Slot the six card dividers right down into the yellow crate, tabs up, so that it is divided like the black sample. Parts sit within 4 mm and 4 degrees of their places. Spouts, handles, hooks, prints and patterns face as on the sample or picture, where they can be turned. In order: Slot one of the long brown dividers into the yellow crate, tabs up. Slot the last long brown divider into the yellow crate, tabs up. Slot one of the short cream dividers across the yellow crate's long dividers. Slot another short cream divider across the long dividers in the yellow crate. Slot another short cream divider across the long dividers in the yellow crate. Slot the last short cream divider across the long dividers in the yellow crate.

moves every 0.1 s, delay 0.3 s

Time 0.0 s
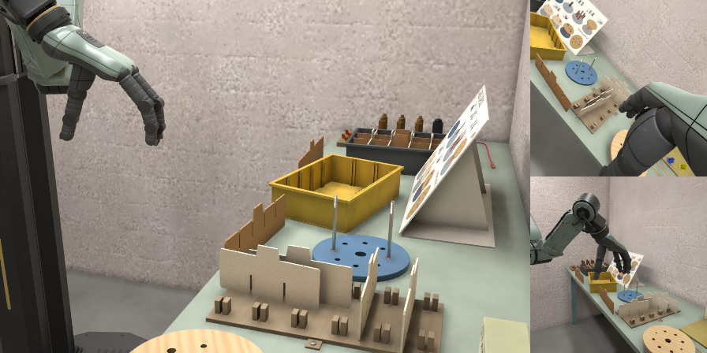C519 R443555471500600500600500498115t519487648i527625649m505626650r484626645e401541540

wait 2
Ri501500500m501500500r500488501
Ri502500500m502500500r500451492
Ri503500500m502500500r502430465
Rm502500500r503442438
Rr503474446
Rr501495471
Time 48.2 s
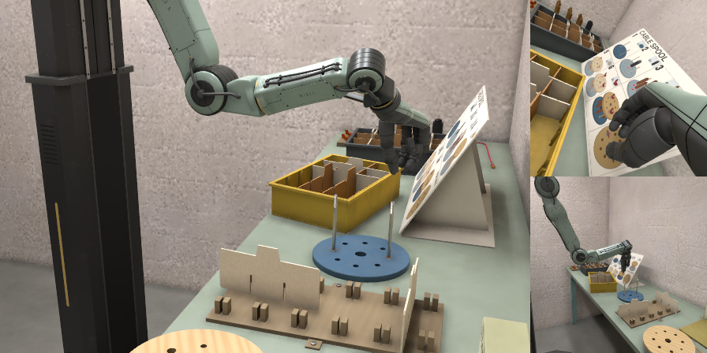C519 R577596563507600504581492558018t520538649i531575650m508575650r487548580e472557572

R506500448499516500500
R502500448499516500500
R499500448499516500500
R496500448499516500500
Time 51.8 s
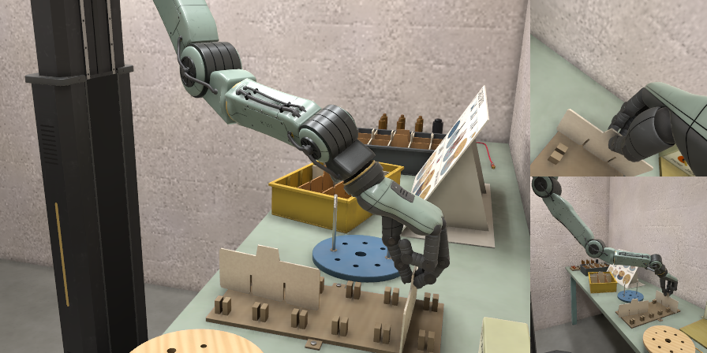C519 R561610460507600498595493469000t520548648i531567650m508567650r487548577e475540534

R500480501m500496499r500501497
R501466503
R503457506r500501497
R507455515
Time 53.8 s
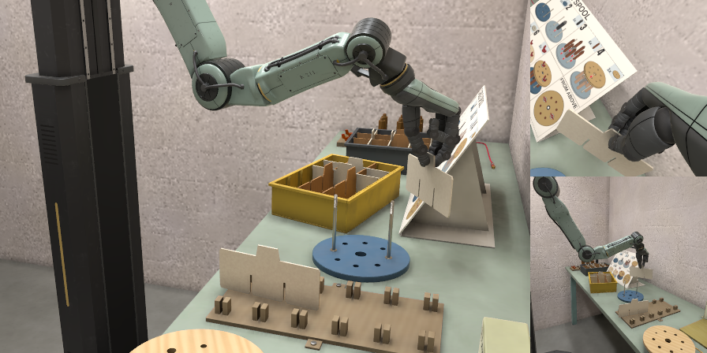C519 R580581530509600498596492526000t520548648i530567650m508566650r486551568e478551560

R480500549501483499500
R476500547501482499500
R473500545500482500500
R471501544500482500500
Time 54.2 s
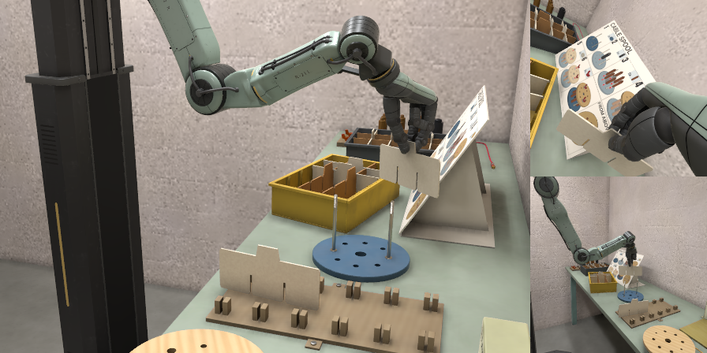C519 R574581552511599499586491550000t520548648i530567650m508566650r486551568e473556568

R469501542501482500500
R467500541501484500500t500506498i500496498
R465501540500486500500
R466502538500490500500
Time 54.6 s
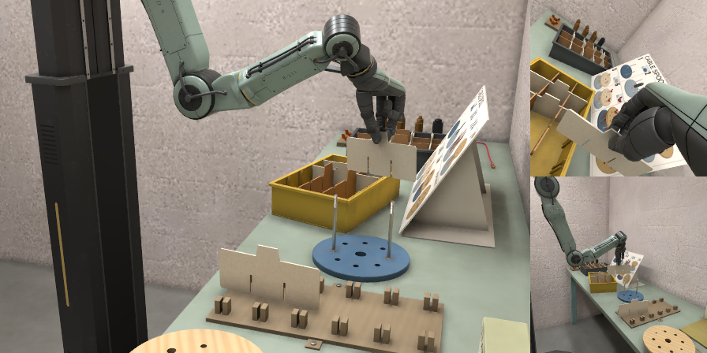C519 R564581570512599501572491569000t520548648i530567650m508566650r486551568e465560575

R468503536501493500500
R476506528
R485507518501498501500
R493505508
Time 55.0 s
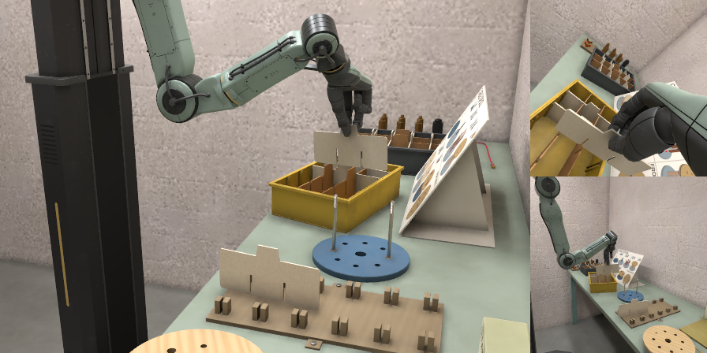C519 R547581589513599503555491583000t520548648i531566649m508566650r486551568e455563581

hold
hold
hold
R499500500499502499500
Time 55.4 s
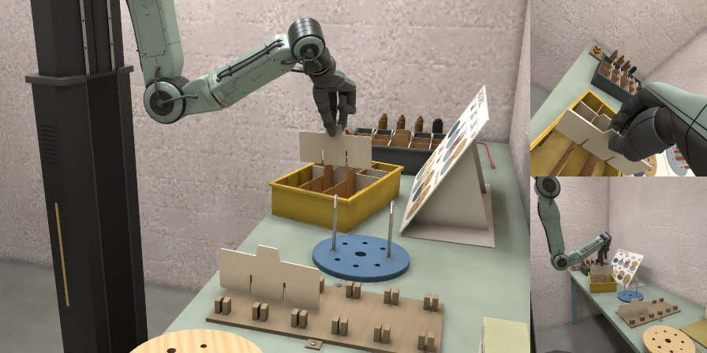C519 R541584596512599504552490585000t520548648i531566649m508566650r486551568e447564584

R498502501498503497500
R498503501498503498500
R499505500499501499500
R500509500
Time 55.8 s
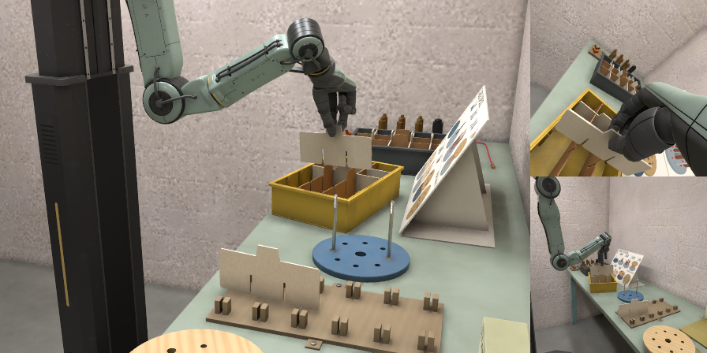C519 R541584596513599503554491584000t520548648i531566649m508566650r486551568e446564584

R500512500
R500513500
R500513500
R498510501
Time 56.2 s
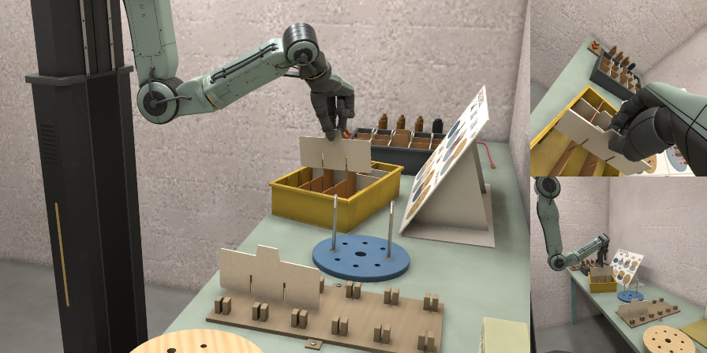C519 R541586596515599501555491583000t520548648i531566649m508566650r486551568e443565585

R497506502500501501500
R500505500502501503500
R504506497503500504500
R506508496503500504500
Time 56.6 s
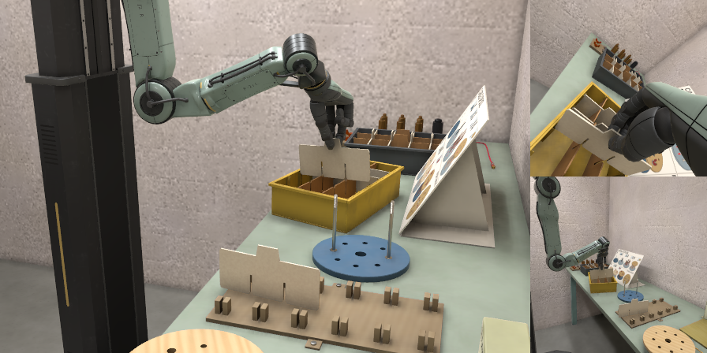C519 R540592596515599501555491583000t520548648i531566649m508566650r486551568e440565586

R505509497503500504500
R503506498
hold
hold
